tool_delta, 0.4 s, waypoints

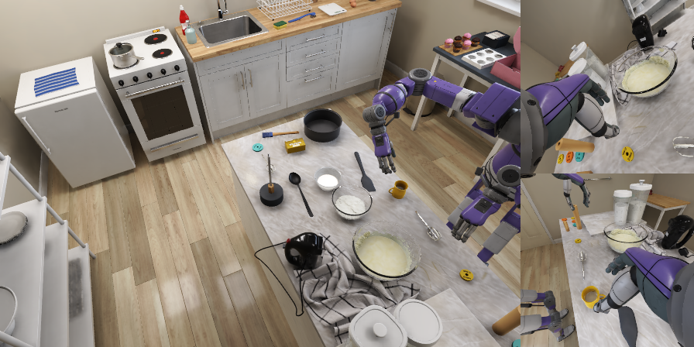R 493 1022 971, 52 85 -8, -29 8 -95, 72, tips 15 7 126, 21 92 127, 4 96 125, -12 99 122. L 610 974 597, 0 100 -9, 82 5 56, 54, tips 15 -14 125, 21 -82 126, 4 -83 125, -12 -83 122. Base. Camera 1209, -5 73 68, 100 7 0

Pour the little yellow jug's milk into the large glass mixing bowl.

R469535582513526468515t500488499i500505499m500502500r500500500 L491558584501495501501t500502500i500501500m500501500r500501500 B500500500
